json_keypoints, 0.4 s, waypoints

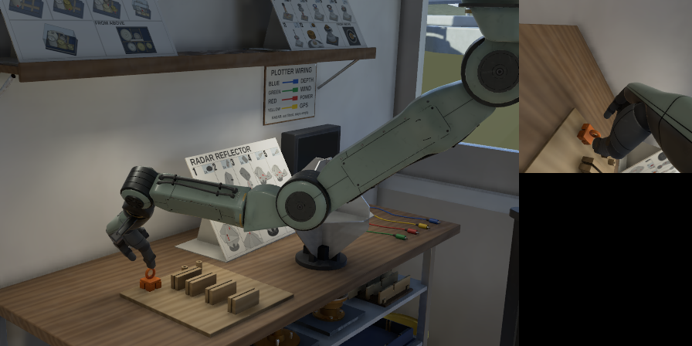R 638 -495 91, -39 -27 -88, 57 -82 0, 29, tips 20 23 148, 20 90 150, 8 53 90, -13 48 79. Base. Camera 745 990 651, -25 -94 -23, -97 25 2
{"arm": {"points": [685.2, -462.1, 196.9, 624.4, -474.6, 91.3, 652.5, -515.2, 91.4], "thumb": [19.6, 22.6, 148.5], "index": [19.7, 89.6, 150.1], "middle": [7.9, 52.6, 89.6], "ring": [-13.4, 48.3, 79.4]}, "base": [0.0, 0.0, 0.000]}

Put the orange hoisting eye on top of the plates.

{"arm": {"points": [674.5, -468.8, 139.0, 614.2, -481.1, 33.1, 642.7, -521.4, 33.0], "thumb": [19.9, 22.3, 148.5], "index": [20.2, 89.7, 150.1], "middle": [7.8, 52.6, 89.2], "ring": [-13.4, 48.3, 79.5]}}
